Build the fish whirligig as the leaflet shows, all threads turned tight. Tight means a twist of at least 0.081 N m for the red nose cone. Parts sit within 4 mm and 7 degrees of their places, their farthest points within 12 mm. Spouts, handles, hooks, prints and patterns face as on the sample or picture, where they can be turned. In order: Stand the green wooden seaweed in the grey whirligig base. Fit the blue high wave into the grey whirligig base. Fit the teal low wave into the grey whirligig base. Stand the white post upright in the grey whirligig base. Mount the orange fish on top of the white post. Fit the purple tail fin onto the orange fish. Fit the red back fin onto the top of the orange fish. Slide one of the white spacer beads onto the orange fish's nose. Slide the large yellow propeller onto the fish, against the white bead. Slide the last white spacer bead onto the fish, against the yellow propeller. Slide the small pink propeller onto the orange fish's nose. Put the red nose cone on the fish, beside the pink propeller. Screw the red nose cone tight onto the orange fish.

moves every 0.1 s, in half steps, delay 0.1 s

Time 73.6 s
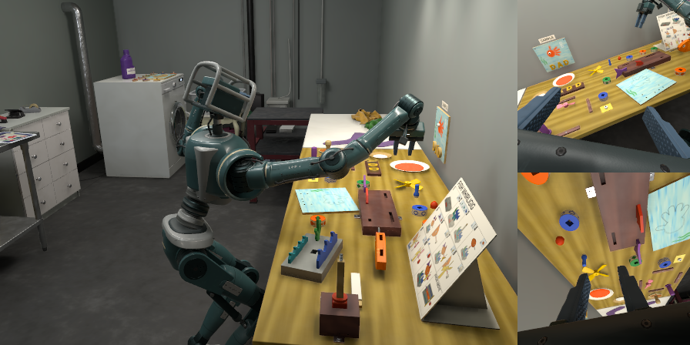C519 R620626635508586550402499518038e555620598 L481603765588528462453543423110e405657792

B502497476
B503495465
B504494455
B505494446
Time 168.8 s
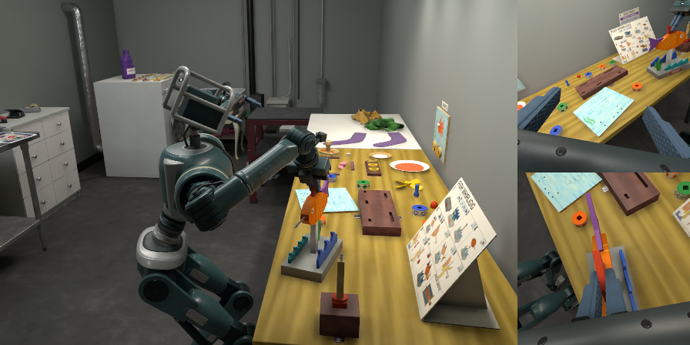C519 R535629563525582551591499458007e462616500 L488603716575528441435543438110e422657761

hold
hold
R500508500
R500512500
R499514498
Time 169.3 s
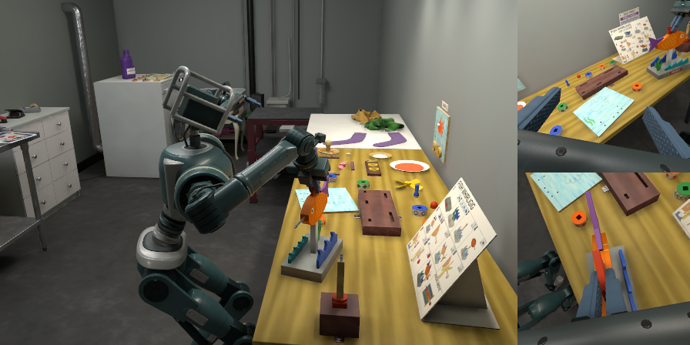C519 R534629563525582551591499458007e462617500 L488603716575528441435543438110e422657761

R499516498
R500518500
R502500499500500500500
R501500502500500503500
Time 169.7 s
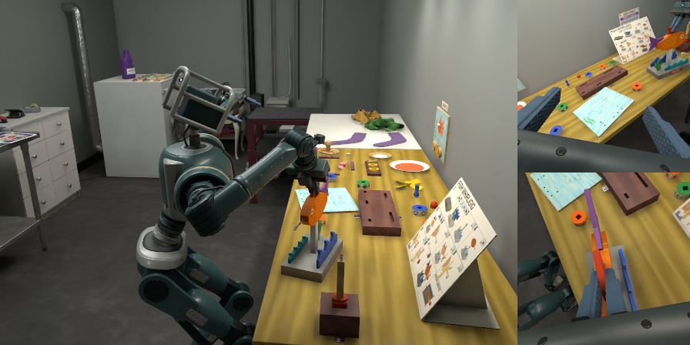C519 R534630562525582551591498458007e462618500 L488603716575528441435543438110e422657761

R501500502
R498500501500500500500
R500500500
hold
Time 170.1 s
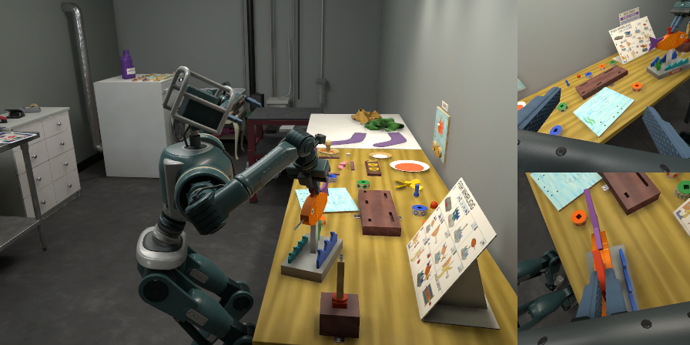C519 R534630562525582551591499458007e462617500 L488603716575528441435543438110e422657761

hold
R501498502
R501496502
hold
R498496501500500500500
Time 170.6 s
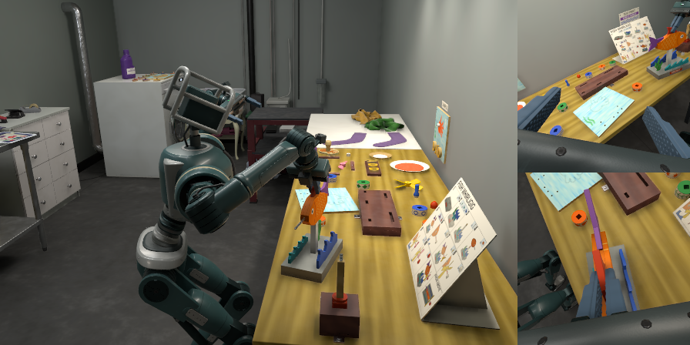C519 R535630563525582551591499458007e462617500 L488603716575528441435543438110e422657761

hold
hold
R500504500
R500508500
hold
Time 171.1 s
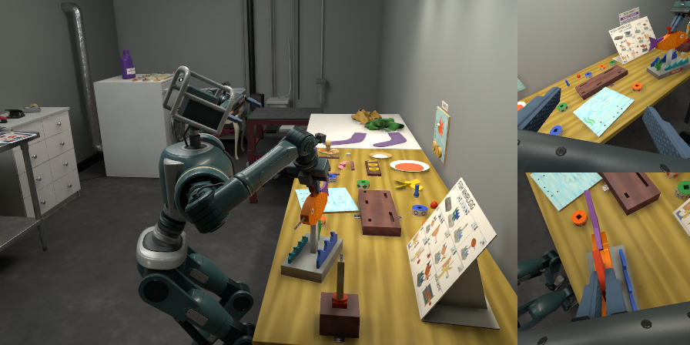C519 R534629563525582551591499458007e462617500 L488603716575528441435543438110e422657761

R500508500
R500504500
R500502500
R500500500
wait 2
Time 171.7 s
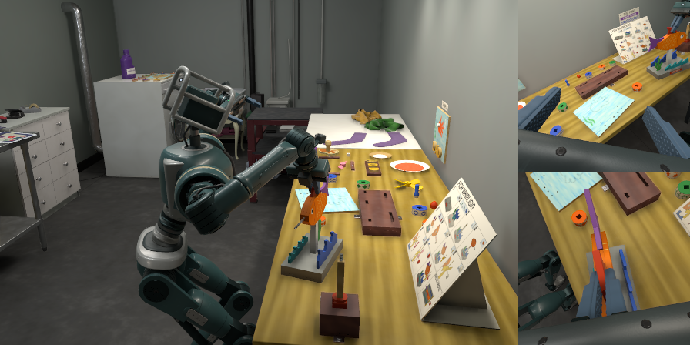C519 R534630563525582551591499458007e462617500 L488603716575528441435543438110e422657761

R500496500
R500492500
hold
hold
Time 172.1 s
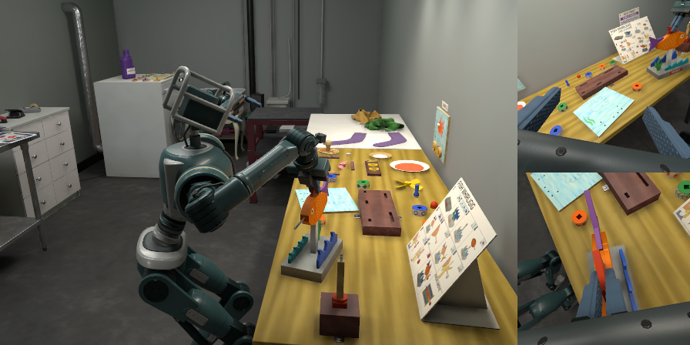C519 R534629563524582551591500458007e462616500 L488603716575528441435543438110e422657761

hold
R500500500
R500502500
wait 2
R500506500
R500508500
hold
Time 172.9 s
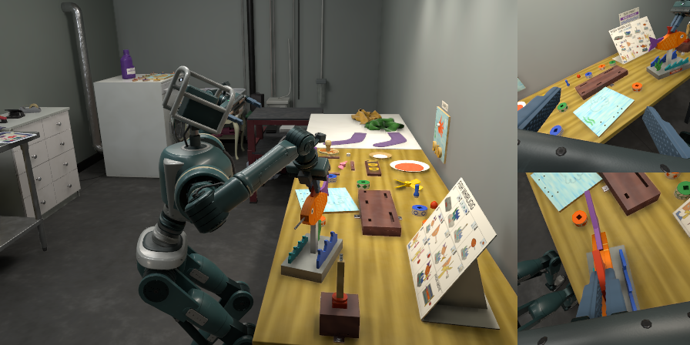C519 R534629563525582551591499458007e462617500 L488603716575528441435543438110e422657761

hold
hold
R500506500
R500510500
R500514500
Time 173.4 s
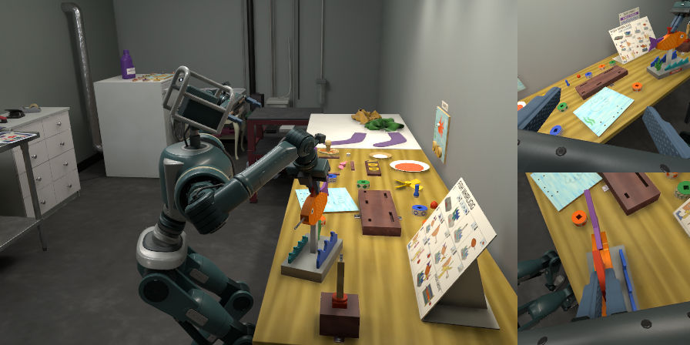C519 R534630563525582551591499458007e462617500 L488603716575528441435543438110e422657761

R500516500
R502500499500500500500
R503500500
hold
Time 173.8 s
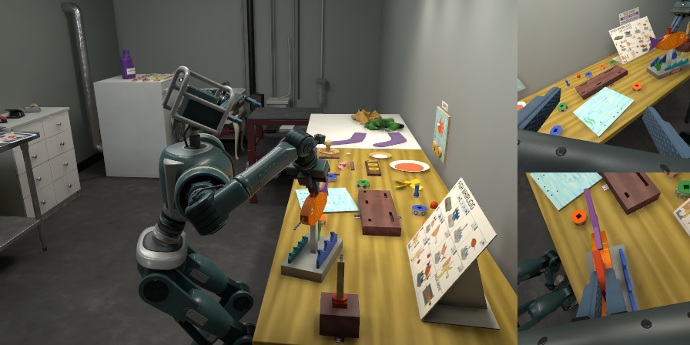C519 R534630562525582551591499458007e462618500 L488603716575528441435543438110e422657761

hold
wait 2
R500500500501500502525
hold
hold
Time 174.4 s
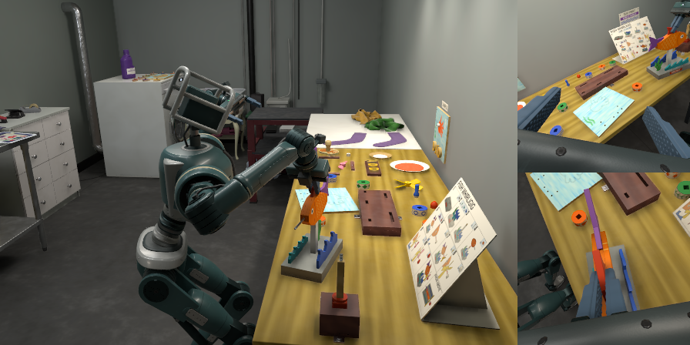C519 R534630562525582551591499458010e462617500 L488603716575528441435543438110e422657761

hold
hold
hold
hold
R500496500
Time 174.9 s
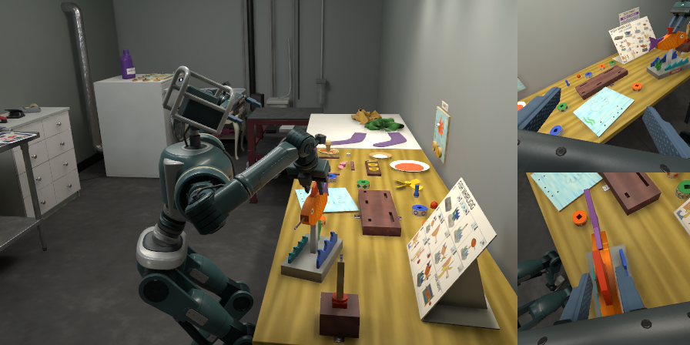C519 R534630563524582552591500458032e462617500 L488603716575528441435543438110e422657761

R500488500
R501476502
R504464499500502500500
R512452493500506500500
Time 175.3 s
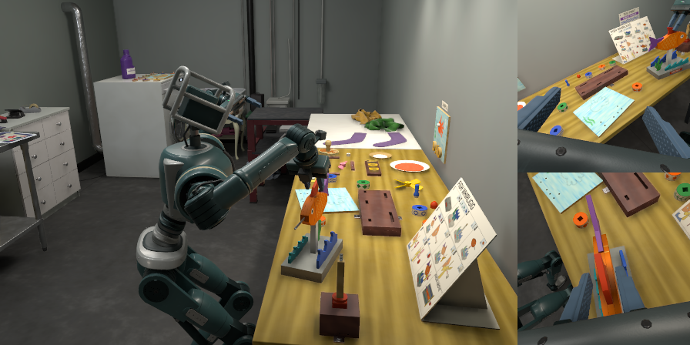C519 R535626563524582552591500458032e462615501 L488603716575528441435543438110e422657761

R523448484500512500500
R538452474500520497500
R555458460502526496500
R570470450503530495500
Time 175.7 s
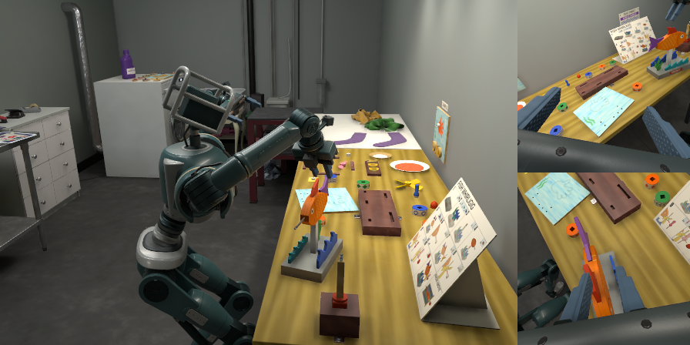C519 R541615558531582549585499447032e462605504 L488603716575528441435543438110e422657761

R581480444503534495500
R587490439503534495500
R588498437505534493500
R587506439506534492500
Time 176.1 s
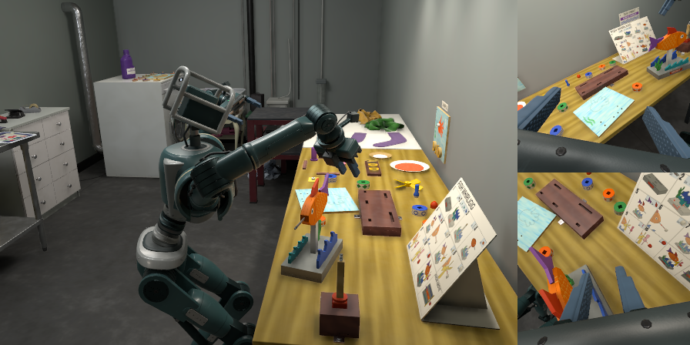C519 R557611547543579543572498430032e466598508 L488603716575528441435543438110e422657761

R584514438508534491500
R575518446508532494500
R561518455508528494500
R543516470505520493500
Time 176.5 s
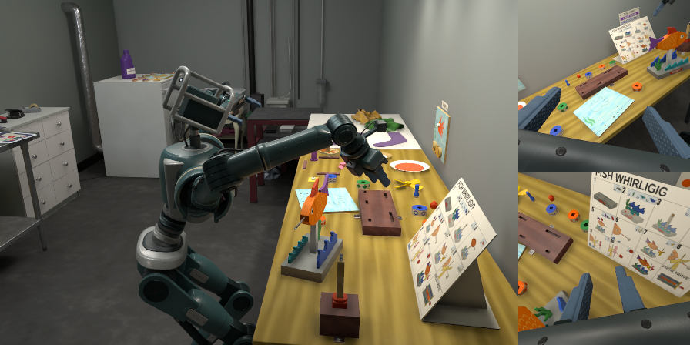C519 R577614533558574533550500413032e472596511 L488603716575528441435543438110e422657761

R527512480503514495500
R515508490
R505504496
R500500500500502500500
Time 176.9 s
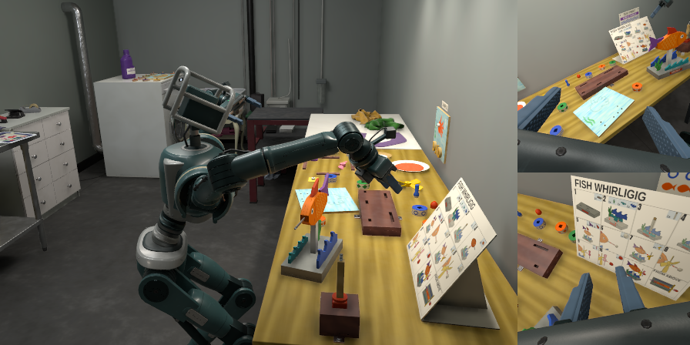C519 R582617530563572530543501410032e474597512 L488603716575528441435543438110e422657761

R500500500
hold
B498502494
B493506480
